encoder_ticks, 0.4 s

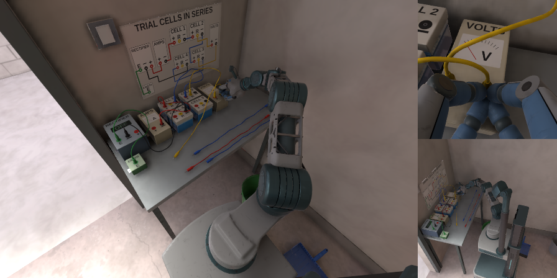R joints 86 -43 57 61 -42 21 106, 661 -421 91, 75 16 -64, -25 -83 -50, 4, tips 0 -14 156, 12 0 156, 0 9 154, -7 0 154. Torso joints 527. Base. Head -34 50. Camera 3 121 695, 53 -36 -77, -56 -83 0
3024,1561,2693,2745,1566,2290,3253,4,0,-14,156,12,0,156,0,9,154,-7,0,154,527,0,0,2048,1662,2617

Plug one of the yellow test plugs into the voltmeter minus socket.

3022,1564,2700,2746,1569,2296,3250,0,0,20,129,-36,0,108,0,-34,110,35,0,109,527,0,0,2048,1662,2617
